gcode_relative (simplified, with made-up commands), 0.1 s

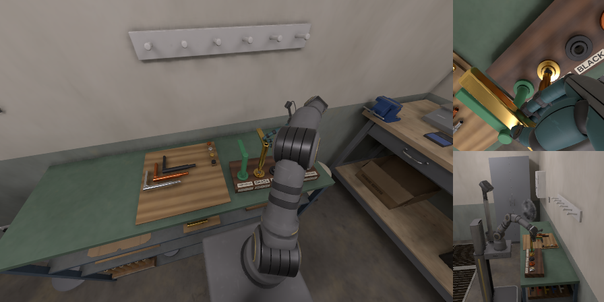R 427 -142 250, 8 98 -19, -8 -19 -98, 7, tips 15 32 103, 19 52 107, 4 53 106. Base. Camera 17 137 688, 65 -18 -74, -26 -97 0

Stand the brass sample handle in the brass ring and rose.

G91 G1 X-0.5 Y-0.1 Z-3.1 A0.0 B-0.1 C0.3 S0.0
